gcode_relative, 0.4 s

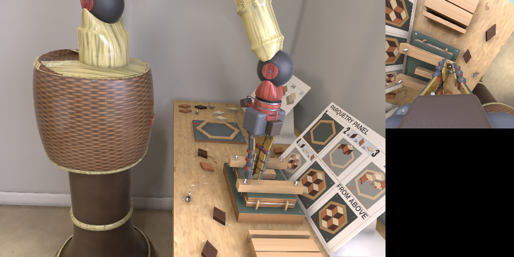R 517 -299 144, 0 -1 -100, -87 -49 0, 13. Base. Camera 326 -933 556, 3 90 -43, 99 2 10

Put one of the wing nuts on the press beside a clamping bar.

G91 G1 X0.4 Y0.3 Z-1.6 A0.0 B0.0 C0.0 S0.0
